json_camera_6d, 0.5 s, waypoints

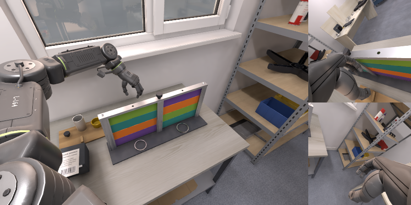R 529 140 255, 0 75 66, 48 -58 66, 40, tips 13 12 105, 20 66 105, 5 65 105, -8 34 55, -18 33 50. L -99 -38 685, 1 75 66, -97 -16 19, 40, tips 13 -13 104, 20 -66 105, 5 -66 105, -8 -34 55, -18 -33 50. Base. Head 34 41. Camera 666, 0 -75 -66
{"right": {"position": [0.529, 0.140, 0.255], "rotation": [-0.876, -0.317, 0.364, 0.483, -0.577, 0.659], "gripper": 0.040, "thumb": [0.013, 0.012, 0.105], "index": [0.020, 0.066, 0.105], "middle": [0.005, 0.065, 0.105], "ring": [-0.008, 0.034, 0.055], "little": [-0.018, 0.033, 0.050]}, "left": {"position": [-0.099, -0.038, 0.685], "rotation": [-0.247, 0.641, -0.727, -0.969, -0.159, 0.189], "gripper": 0.040, "thumb": [0.013, -0.013, 0.104], "index": [0.020, -0.066, 0.105], "middle": [0.005, -0.066, 0.105], "ring": [-0.008, -0.034, 0.055], "little": [-0.018, -0.033, 0.050]}, "base": [0.000, 0.000, 0.000], "head": [0.602, 0.722]}

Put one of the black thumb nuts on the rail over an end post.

{"right": {"position": [0.529, 0.140, 0.255], "rotation": [-0.876, -0.318, 0.363, 0.483, -0.577, 0.659], "gripper": 0.041, "thumb": [0.013, 0.013, 0.105], "index": [0.020, 0.066, 0.105], "middle": [0.005, 0.065, 0.105], "ring": [-0.008, 0.034, 0.055], "little": [-0.018, 0.033, 0.049]}, "left": {"position": [-0.186, 0.028, 0.764], "rotation": [0.277, 0.636, -0.720, -0.961, 0.184, -0.207], "gripper": 0.041, "thumb": [0.013, -0.013, 0.104], "index": [0.020, -0.066, 0.105], "middle": [0.005, -0.066, 0.105], "ring": [-0.008, -0.034, 0.055], "little": [-0.018, -0.033, 0.049]}, "base": [0.000, 0.000, 0.000], "head": [0.601, 0.722]}
